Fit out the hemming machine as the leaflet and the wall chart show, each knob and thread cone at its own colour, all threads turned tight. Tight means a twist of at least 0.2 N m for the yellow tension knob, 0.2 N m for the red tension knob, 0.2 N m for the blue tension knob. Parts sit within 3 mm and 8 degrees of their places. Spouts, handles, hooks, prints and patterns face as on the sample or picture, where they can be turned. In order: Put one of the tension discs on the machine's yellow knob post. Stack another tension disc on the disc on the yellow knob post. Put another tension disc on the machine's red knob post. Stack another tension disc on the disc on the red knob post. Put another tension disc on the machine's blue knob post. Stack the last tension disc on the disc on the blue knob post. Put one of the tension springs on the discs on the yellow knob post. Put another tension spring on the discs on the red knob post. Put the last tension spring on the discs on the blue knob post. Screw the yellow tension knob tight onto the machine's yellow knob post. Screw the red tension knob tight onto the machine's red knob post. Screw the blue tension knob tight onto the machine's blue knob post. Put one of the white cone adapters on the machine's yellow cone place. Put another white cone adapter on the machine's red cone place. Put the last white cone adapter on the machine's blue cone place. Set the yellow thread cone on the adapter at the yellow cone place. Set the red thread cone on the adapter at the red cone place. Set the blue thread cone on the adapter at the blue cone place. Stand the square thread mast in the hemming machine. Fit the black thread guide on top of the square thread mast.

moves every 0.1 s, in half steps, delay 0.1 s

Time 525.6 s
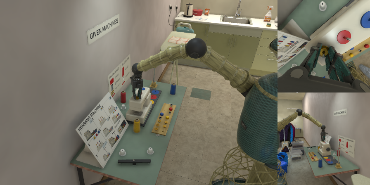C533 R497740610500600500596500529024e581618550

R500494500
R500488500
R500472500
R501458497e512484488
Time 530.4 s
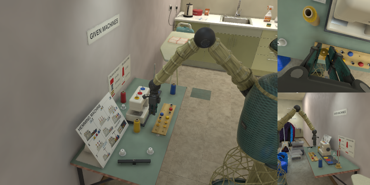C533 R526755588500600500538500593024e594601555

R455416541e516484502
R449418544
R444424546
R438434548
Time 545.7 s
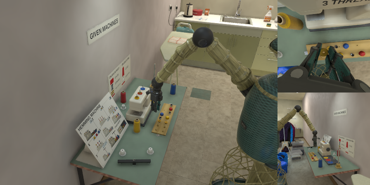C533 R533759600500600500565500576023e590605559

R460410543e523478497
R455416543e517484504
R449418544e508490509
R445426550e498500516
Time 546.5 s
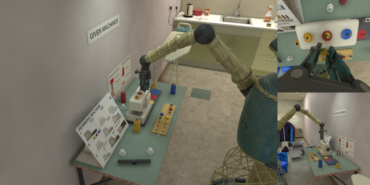C533 R508728623501600500565499576023e591604566

R464520528e474530526
R484514513e486516513
Re496504502
hold
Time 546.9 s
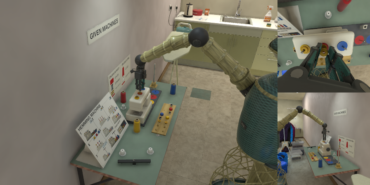C533 R503731627500600500565500576023e587608569

hold
R501504497
R501510497
R501512497
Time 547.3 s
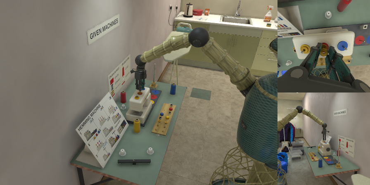C533 R503732627500600500565500576023e587609569

R501514497
R502524499
R500534500
R500528500
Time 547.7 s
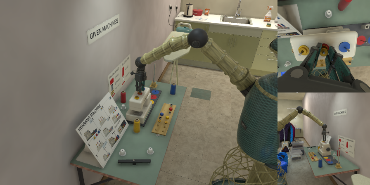C533 R503737627500600500565500576023e585611570

R502516499
R502504499
hold
hold
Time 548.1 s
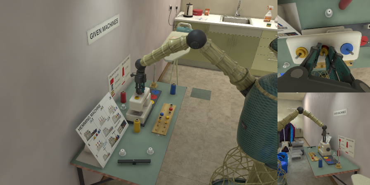C533 R503739627500600500565500576023e585612570

hold
R499498498500500500510
hold
R502494499
R502488499
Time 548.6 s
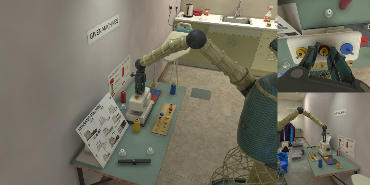C533 R503739627500600500565500576034e585612570

R502474499
R502460499
R508456492500504500500
R518462481500510500500
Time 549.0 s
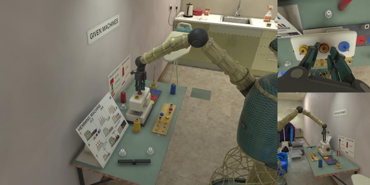C533 R504732626500600500566500575034e588608569

R537478465500518500500e524472455
R556492452500526500500e527470441
R570514450500532500500e524476440
R574532455500536500500
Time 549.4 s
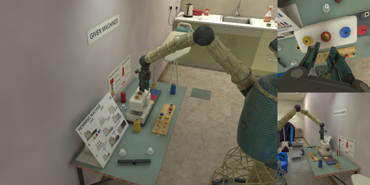C533 R515730617500600500578500562034e593602558

R570554466499536498500
R563566475499536498500
R559574479499536498500
R556576483500536500500
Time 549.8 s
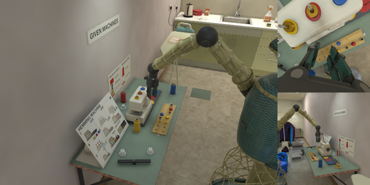C533 R529744611500600500592500539034e593603551

R554578483500534500500
R553578482499534498500e477526492
R552580480499536498500e475530493
R551580478500536500500e475530502
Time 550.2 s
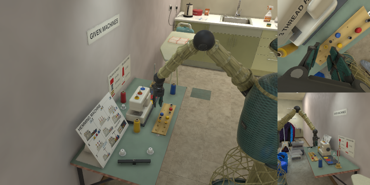C533 R541761607500600500599500513034e589608550

R551578476500536500500e475528508
R552576473500534500500e476526515
R551572472500534500500e477526518
R549568472498532501500e480526524
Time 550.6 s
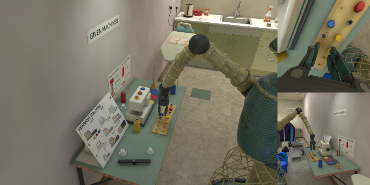C533 R552778602500600500599500486034e583614553

R538552477498526501500e485520526
R526536485500518500500e488514523
R514516492
R505504496500502500500
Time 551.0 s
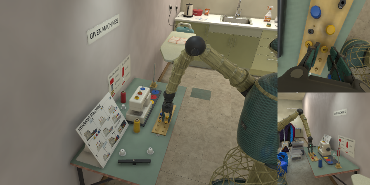C533 R558787598500600500596500472034e581617557

hold
hold
hold
hold
R500516500
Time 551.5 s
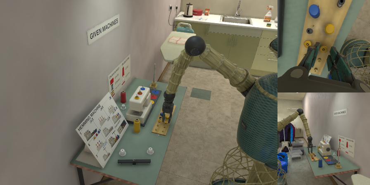C533 R558787598500600500596500472034e581617557

R498532501
R499530503
R501514502
hold
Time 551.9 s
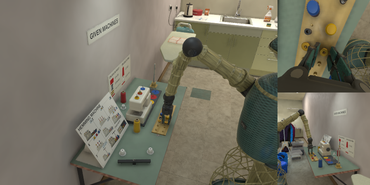C533 R558792599500600500596500472034e578621562

R501498497
R499500498500500500467
hold
hold
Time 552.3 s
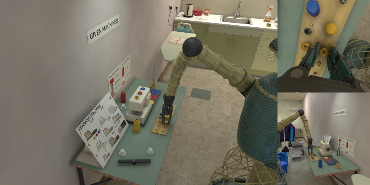C533 R558792598500600500596500472024e578621561

hold
R500496500
R499480503
R496460506
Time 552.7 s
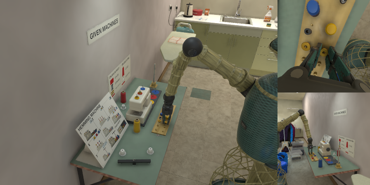C533 R558790599500600500596500472023e579620560

R486444517
R471434530
R461426541
R458420549e518484460
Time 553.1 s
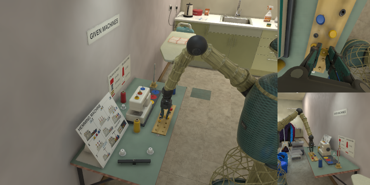C533 R552777605500600500596500472023e583614552

R457416551e517484469
R456414549e515484480
R454416550e513484490
R454418550e512486497
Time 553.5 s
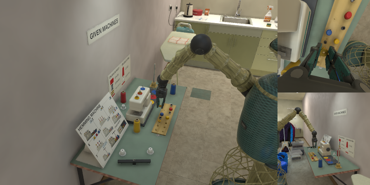C533 R542758616500600500596500472023e587610548

R454418550e510488502
R454418550e508490508
R452420551e504494514
R449424554e498498520
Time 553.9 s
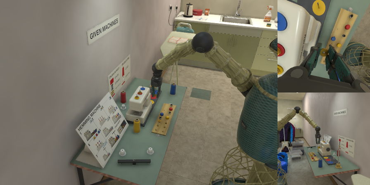C533 R532740627500600500596500472023e588608549

R441430556
R435440556
R430466554
R429492548
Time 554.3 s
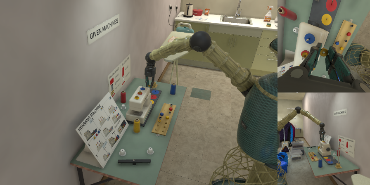C533 R518728639501600500596499472023e585611557

R440514532
R458520518
R479514507
hold
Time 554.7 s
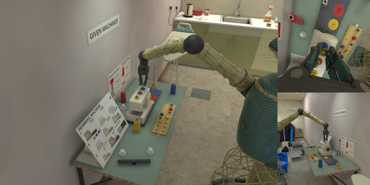C533 R509731644501600500596499472023e580618563

hold
hold
hold
R499506498
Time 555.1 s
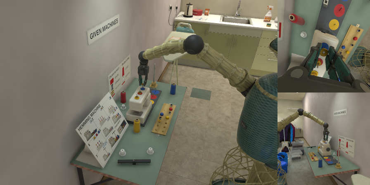C533 R509731644500600500596500472023e580618563

R500510496
R501512497
R501514497e493510499
R500528500e489516500
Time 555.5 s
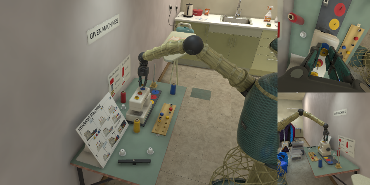C533 R509734644500600500596500472023e579619563

R500540500e487520506
R500534500e492514506
R499522498e495508504
Re497504499
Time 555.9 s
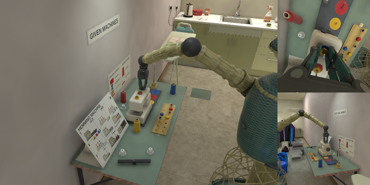C533 R509740644500600500596500472023e577622564

R501502497
hold
R498502496
R501502497498500501510
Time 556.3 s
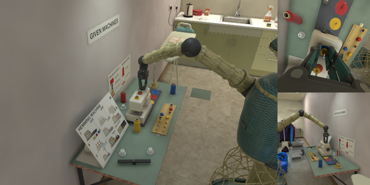C533 R509740644500600500596500472023e577622564

hold
R498500496500500500500
R501496497
R502488499
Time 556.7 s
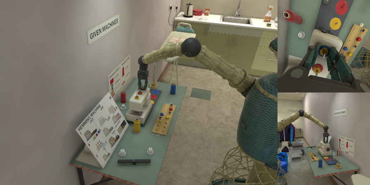C533 R509740644500600500596500472033e577622564

R502470499
R502454499
R510450498
R521456493
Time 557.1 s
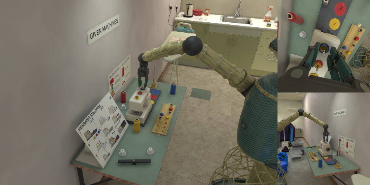C533 R509732644500600500596500472033e580618563

R547468482
R569486468e533458460
R577512452e530466452
R573538443e524478455
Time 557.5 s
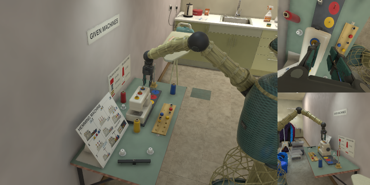C533 R522729637500600500596500472033e587609556

R559562440e512492462
R546576441499496498500e502502473
R538586442499484498500e494508487
R533588445500474500500
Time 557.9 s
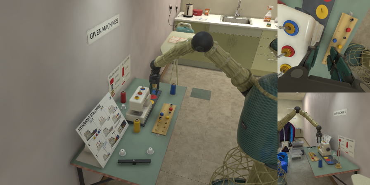C533 R533745625500600500597500477033e588609550

R527590447500468500500
R525592448500464500500
R524594450500464500500
R525594452500464500500
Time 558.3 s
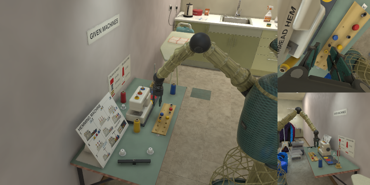C533 R539765613500600500600500503033e585612555

R523592453500466500500e475528537
R522586456500470500500e474532535
R520570465500476500500e479528533
R514548477498484501500e486520528
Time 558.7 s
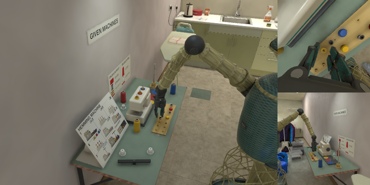C533 R544784604500600501597500525033e580618562

R508522488498492501500e494510518
Re499502507
hold
hold
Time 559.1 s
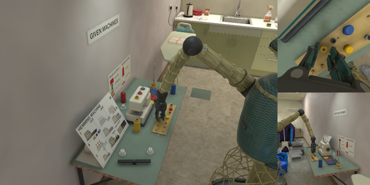C533 R545787603500600500596500529033e579620564

R501518502
R501532502
R500528500
R499512498
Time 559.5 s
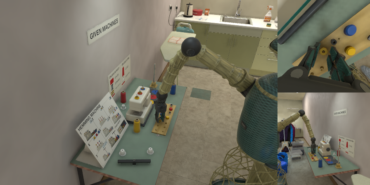C533 R545791603500600500596500529033e577622566

hold
hold
R500500500500500500467
hold
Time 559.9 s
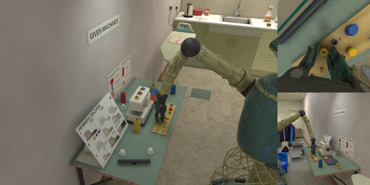C533 R545792603500600500596500529031e576623567

hold
hold
R500494500
R498476501
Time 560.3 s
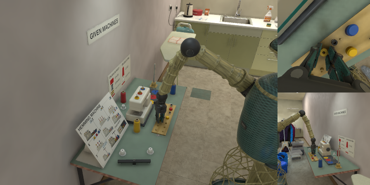C533 R545792603500600500596500529023e576623567

R497452503
R492424512
R485404522
R477398527
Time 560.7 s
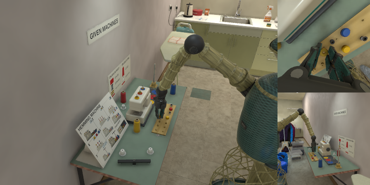C533 R543777606500600500596500529023e583614561

R471398530
R466400532
R460402534e524474470
R457406536
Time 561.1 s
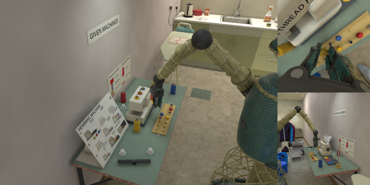C533 R535755613500600500596500529023e590606555

R452408540
R448412546
R445418550
R439430556
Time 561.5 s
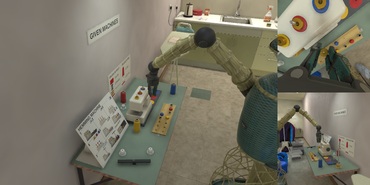C533 R524736622500600499596500529023e592603555

R436442564
R438470574e472530547
R447496579
R463514566
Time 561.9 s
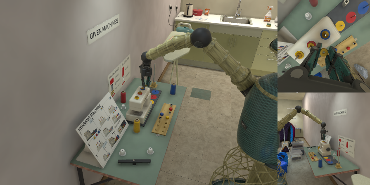C533 R511728638501600499596499529023e587609566

R481520547
R494514522
hold
R501500497
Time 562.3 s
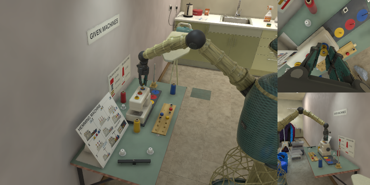C533 R509731644500600500596500529023e584613571

hold
hold
R502504499
R501508497
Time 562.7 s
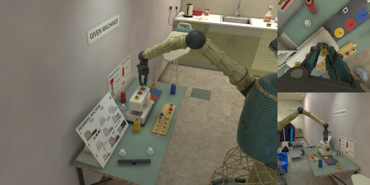C533 R509732644500600500596500529023e584613571

R501512497
R502514499
R500524500
R500532500
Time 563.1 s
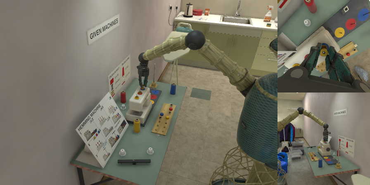C533 R509735644500600500596500529023e583614572

R500528500
R501516497
R501504497
hold
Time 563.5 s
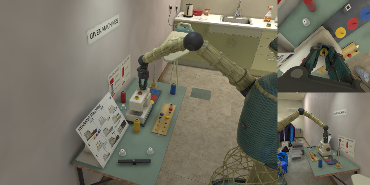C533 R509740644500600500596500529023e582616573

hold
hold
R500498500500500500510
R501496497
R501494497
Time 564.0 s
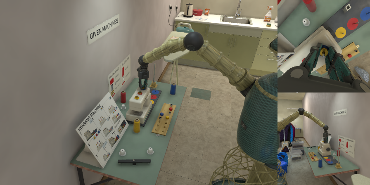C533 R509739644500600500596500529033e582616573

R500488500
R500472500
R501458497
R507454491e513480479
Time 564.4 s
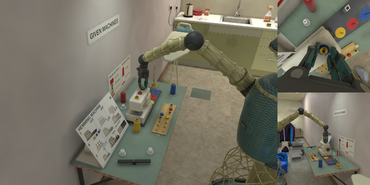C533 R509735644500600500596500529034e583613572

R515460480500502500500
R529472461500510500500
R545486444500520500495
R561508435500526500500
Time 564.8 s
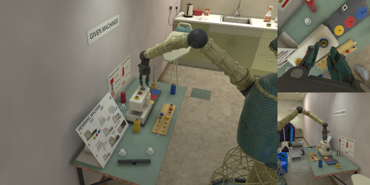C533 R513728638500600500597500524034e588607563

R568532436499530498500
R565558448499530498500
R560576461499530498500e492514462
R554586473499532498500
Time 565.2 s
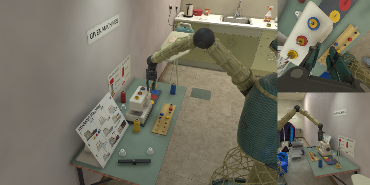C533 R527737626500600500600500502029e590606552

R549590477500532500500
R544594481500530500500
R540596481499530498500
R536596482499530498500e465544504
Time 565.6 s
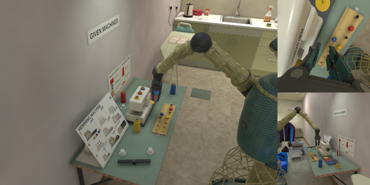C533 R538757621500600500598500478029e584613552

R533596480500530500500e466546506
R531594476500530500500e468546512
R528588473500528500500e471544513
R521568478500522500500e479534511
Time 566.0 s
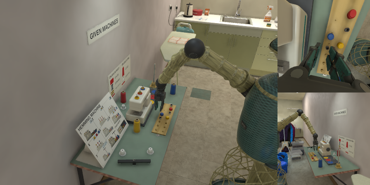C533 R545778616500600500590500457029e577623554

R514546483500516500500e484524509
R509522490e492514506
R503506497e499502503
Re501500502
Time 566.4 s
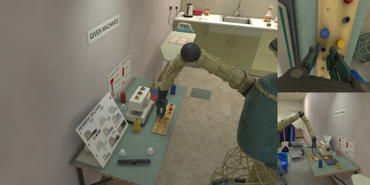C533 R547787613501600500586500448029e575627555

hold
hold
hold
R499524498
R497544499
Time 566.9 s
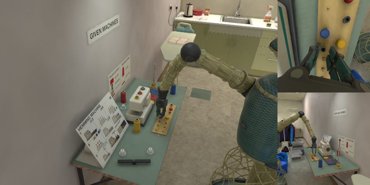C533 R547787613500600500586500448029e574628556

R498538501
R498516501
hold
R501498497
